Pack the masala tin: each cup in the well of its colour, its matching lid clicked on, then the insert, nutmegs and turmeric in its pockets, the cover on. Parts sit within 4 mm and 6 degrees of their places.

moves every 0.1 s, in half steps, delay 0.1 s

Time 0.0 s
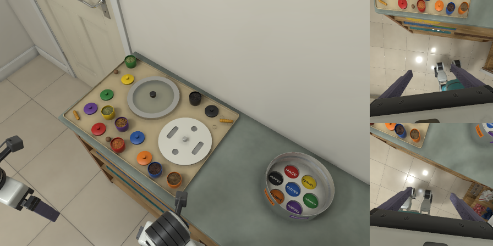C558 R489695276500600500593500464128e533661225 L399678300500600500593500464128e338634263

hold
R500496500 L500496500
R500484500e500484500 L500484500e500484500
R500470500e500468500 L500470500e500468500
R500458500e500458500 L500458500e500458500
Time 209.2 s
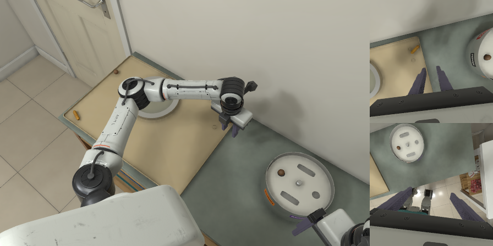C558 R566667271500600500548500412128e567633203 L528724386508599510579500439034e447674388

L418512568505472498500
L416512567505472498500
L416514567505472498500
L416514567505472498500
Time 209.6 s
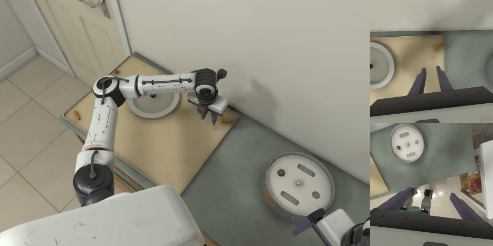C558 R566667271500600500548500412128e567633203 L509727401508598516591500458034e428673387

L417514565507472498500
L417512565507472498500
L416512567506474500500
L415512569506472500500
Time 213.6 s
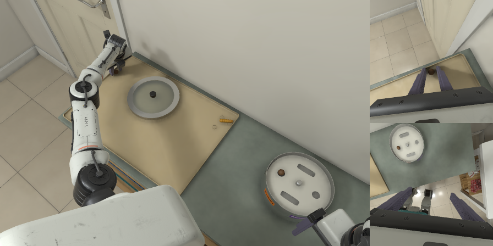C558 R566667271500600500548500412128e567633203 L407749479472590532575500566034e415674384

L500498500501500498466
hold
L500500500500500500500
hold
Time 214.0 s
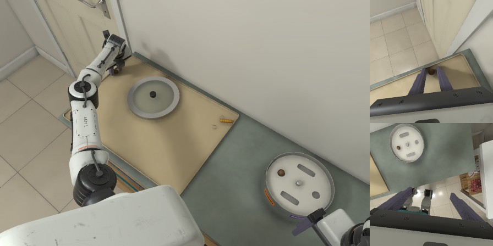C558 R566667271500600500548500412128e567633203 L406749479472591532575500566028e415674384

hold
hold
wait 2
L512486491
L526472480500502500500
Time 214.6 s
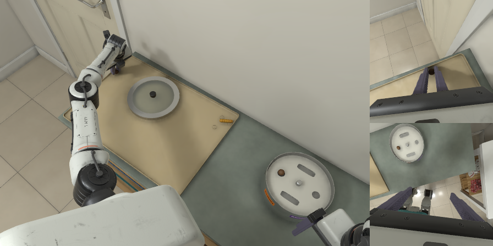C558 R566667271500600500548500412128e567633203 L407749479472591532575500566020e413673384

L545468463500506500500
L565472451500512500500
L579478441498524499500
L588480434498534499500
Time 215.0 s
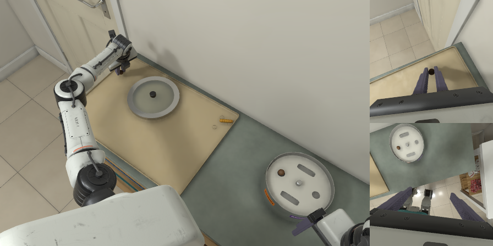C558 R566667271500600500548500412128e567633204 L419742470474590535580500560020e403667380

L594482430498538499500
L596486429498536499500e473492486
L596488429498532499500
L598488429498530499500
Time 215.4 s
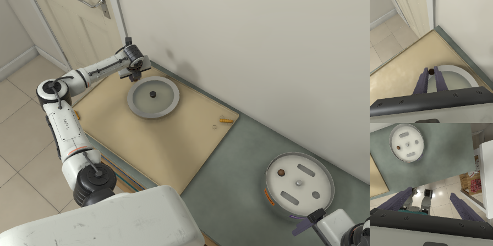C558 R566667271500600500548500412128e567633204 L442738453486590541594500533020e397664376

L597490427498530499500
L599490427498530499500
L597488427498530499500
L597488427498530499500
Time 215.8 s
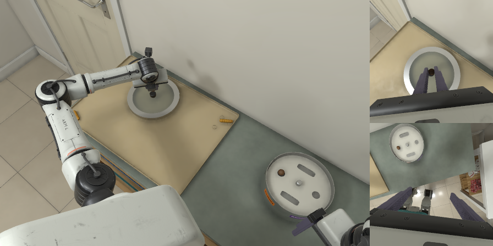C558 R566667271500600500548500412128e567633204 L461736439494590543599500514020e399665377

L597488427500530500500
L599488427500530500500
L597490427500528500500
L597488427498528499500
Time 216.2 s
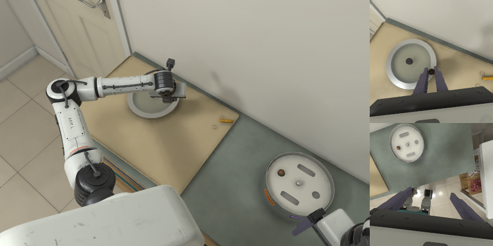C558 R566667271500600500548500412128e567633203 L482733423504590543600500491020e408668382

L597488427498530499500
L597488427500530500500
L597488427500530500500e576514519
L597488427500530500500
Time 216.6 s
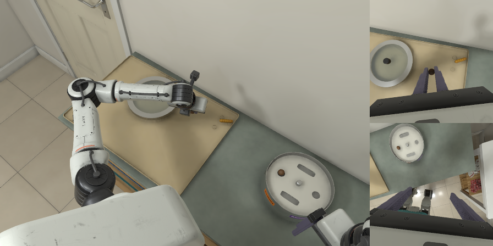C558 R566667271500600500548500412128e567633203 L504730407513590541595500469020e423673387

L595488426500530500500
L596488424498530499500
L596488424498528499500
L596488424501528498500
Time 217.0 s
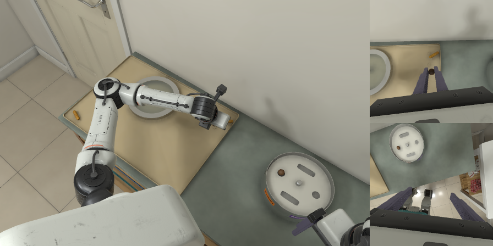C558 R566667271500600500548500412128e567633203 L525728391521591536586500449020e442676388

L596488424501530498500e589500490
L596488424500530500500
L596488424498530499500
L596488424499530497500
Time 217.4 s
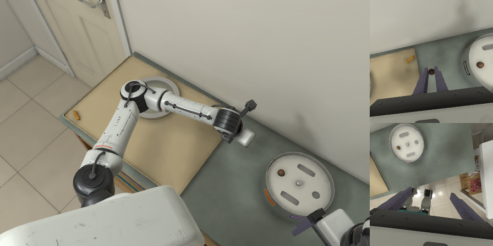C558 R566667271500600500548500412128e567634204 L546725374528591531572501431020e463677384

L594488423501530498500
L594486423501530498500
L594488423501530498500e578488456
L594490423499532497500
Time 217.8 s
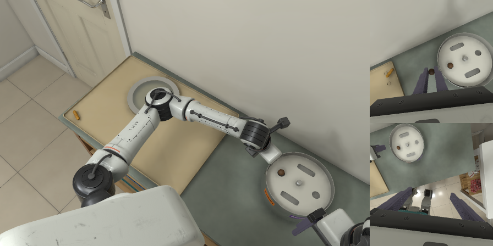C558 R566667271500600500548500412128e567633204 L570722356536591523553500415020e481676376

L594490423499534497500
L593492425501536498500
L587496430501536498500
L576502436499532497500
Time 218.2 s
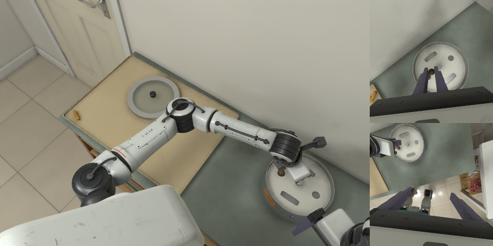C558 R566667271500600500548500412128e567633204 L588721341540591513531500405020e497674363

L564508447499520497500
L553514460
L537518475
L519518488
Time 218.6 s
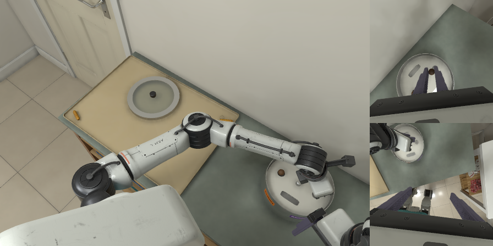C558 R566667271500600500548500412128e567633204 L601723330541591508519500402020e505674351

L508512496
L503506499
hold
hold
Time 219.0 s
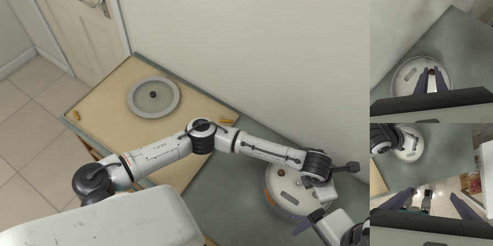C558 R566667271500600500548500412128e567633203 L603725329542590508520500402020e506675351

hold
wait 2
L498516499e496500505
L497530501
L497534501
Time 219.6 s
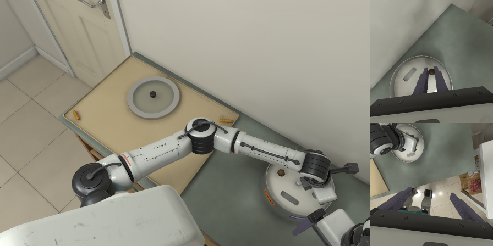C558 R566667271500600500548500412128e567633203 L603729329542590508520500402020e505676351

L498532499
L500526500
L500518500
L500510500
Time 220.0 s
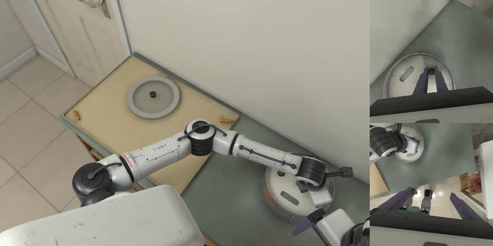C558 R566667271500600500548500412128e567633203 L603734329542590508520500402020e505679351

hold
hold
hold
hold
L500500500500500500514
L500500500500500500510
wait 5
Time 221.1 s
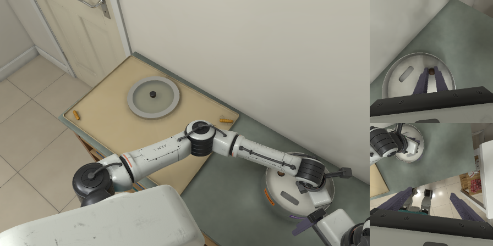C558 R566667271500600500548500412128e567633203 L603734329542590508520500402024e505679351

hold
hold
hold
hold
L500478500
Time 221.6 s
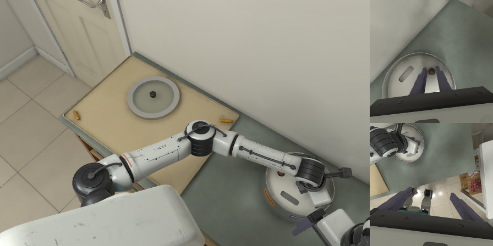C558 R566667271500600500548500412128e567633203 L603734329542590508520500402030e505679351

L499454502
L491432512
L478424526
L458450551500504500500
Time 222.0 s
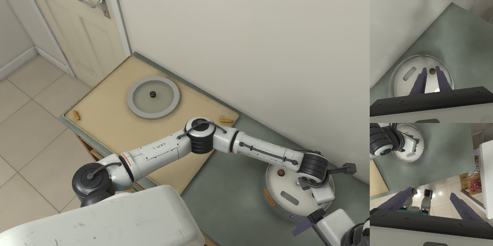C558 R566667270500600500548500412128e567633203 L601723331542590508520500402030e503673354

L442488572500508500500e444502573
L434516582499510502500e429510578
L434524582499510502500
L434528582499508502500
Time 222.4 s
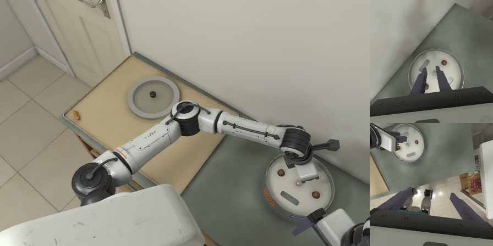C558 R566667271500600500548500412128e567634203 L587722349543590505513500401030e489675370

L434526582500508500500
L435526581500508500500
L433528580501508503500
L435528581501508503500
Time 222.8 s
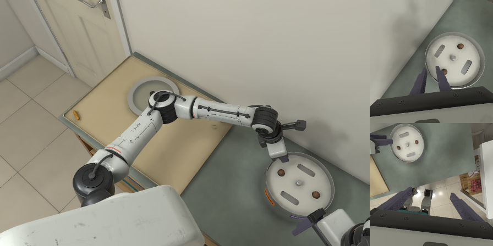C558 R566667271500600500548500412128e567633203 L572727366543590503507500400030e471679381

L434526582500506500500e423500530
L434526582500506500500
L432526582499508502500
L435526581499510502500
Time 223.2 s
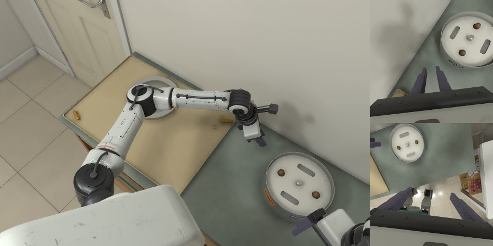C558 R566667271500600500548500412128e567633203 L559733382543590501502500400030e453680386

L435528581500510500500
L435530581500510500500
L436530577500510500500
L446528566
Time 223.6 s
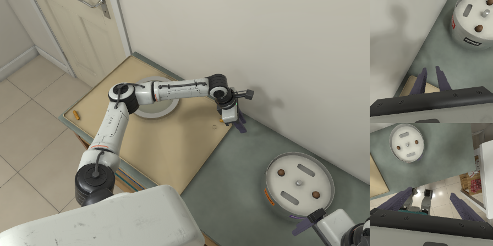C558 R566667271500600500548500412128e567633203 L542739402543590497493500400030e440681387

L457526555
L472522537
L484518522502500501500
L492512510
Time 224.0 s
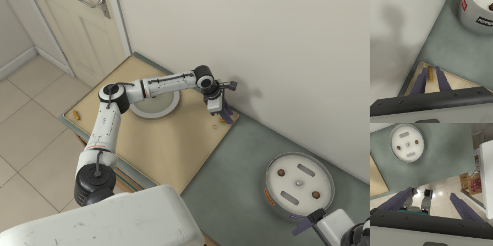C558 R566667271500600500548500412128e567633203 L535744410543590497492500400030e436681387

hold
hold
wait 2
L501502498
L501506498500502500500
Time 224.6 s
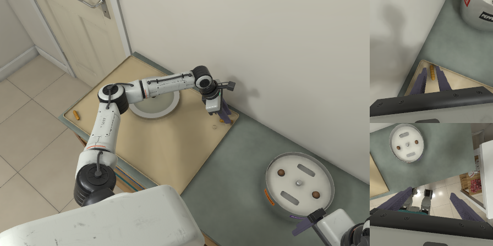C558 R566667271500600500548500412128e567633203 L535745411543590497493500400030e436681387

L502512501
L502512501
L500512500
L500512500
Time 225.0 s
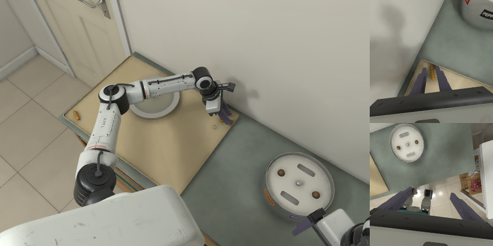C558 R566667271500600500548500412128e567633203 L535747411542590497492500400030e436682387

L500512500
L500510500
L500508500
hold
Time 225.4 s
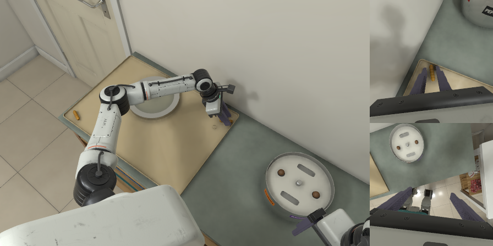C558 R566667271500600500548500412128e567633203 L535750411542591497492500400030e436683387

hold
L500498500500500500470
hold
hold
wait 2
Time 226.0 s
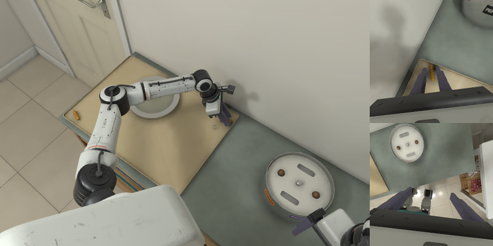C558 R566667271500600500548500412128e567633203 L535750411542591497492500400013e436683387

hold
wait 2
L500482500
L501458498e499480504
L508434490
